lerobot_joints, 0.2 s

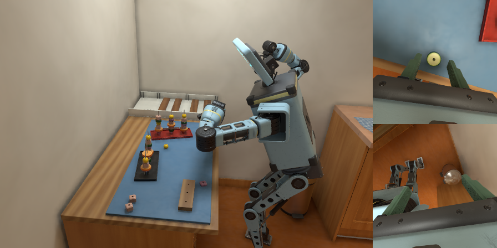R joints 88 118 -9 134 -37 116 -142, 157 -396 1195, 0 0 -100, 1 -100 0, 110. L joints 106 42 -80 134 -108 102 109, 401 167 950, 25 8 -96, 36 -93 1, 56. Torso joints 420. Base. Camera 29 1569 1761, 30 -84 -45, -94 -34 2
{"right_j1.pos": 88.3, "right_j2.pos": 117.8, "right_j3.pos": -9.1, "right_j4.pos": 134.3, "right_j5.pos": -36.8, "right_j6.pos": 115.8, "right_j7.pos": -141.5, "right_grip.pos": 100, "left_j1.pos": 105.5, "left_j2.pos": 42.4, "left_j3.pos": -80.1, "left_j4.pos": 134.0, "left_j5.pos": -107.9, "left_j6.pos": 102.1, "left_j7.pos": 109.3, "left_grip.pos": 51, "t1.pos": 419.7, "forward.pos": 0.0, "left.pos": 0.0, "turn_left.pos": 0.0}

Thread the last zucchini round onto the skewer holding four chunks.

{"right_j1.pos": 88.3, "right_j2.pos": 117.8, "right_j3.pos": -9.1, "right_j4.pos": 134.3, "right_j5.pos": -36.8, "right_j6.pos": 115.8, "right_j7.pos": -141.5, "right_grip.pos": 100, "left_j1.pos": 104.1, "left_j2.pos": 42.4, "left_j3.pos": -81.2, "left_j4.pos": 133.8, "left_j5.pos": -110.0, "left_j6.pos": 101.3, "left_j7.pos": 109.1, "left_grip.pos": 51, "t1.pos": 419.7, "forward.pos": 0.1, "left.pos": 0.1, "turn_left.pos": 0.0}
